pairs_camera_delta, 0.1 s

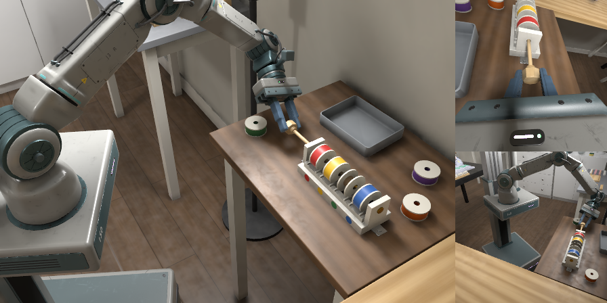R 150 -63 1161, 29 92 -27, -84 11 -53, 30. Camera 1591, -4 -73 -68

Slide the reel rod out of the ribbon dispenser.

position x=-7 y=-8 z=+9 rotation rx=+8.2 ry=+9.6 rz=-10.8 grip=-10
